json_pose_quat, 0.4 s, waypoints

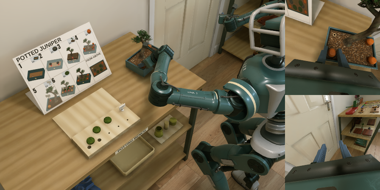R 516 -390 950, 58 -76 -30, -78 -62 4, 42. L 590 236 894, 69 8 -72, 12 -99 1, 31. Base. Camera -286 1052 1957, 49 -46 -74, -68 -73 0
{"right": {"position": [0.516, -0.390, 0.950], "rotation": [0.272, 0.729, -0.341, 0.527], "gripper": 0.042}, "left": {"position": [0.590, 0.236, 0.894], "rotation": [0.019, -0.925, -0.056, -0.375], "gripper": 0.031}, "base": [0.000, 0.000, 0.000]}

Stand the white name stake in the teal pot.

{"left": {"position": [0.575, 0.248, 0.927], "rotation": [0.021, -0.925, -0.060, -0.374], "gripper": 0.051}, "base": [0.000, 0.001, 0.000]}
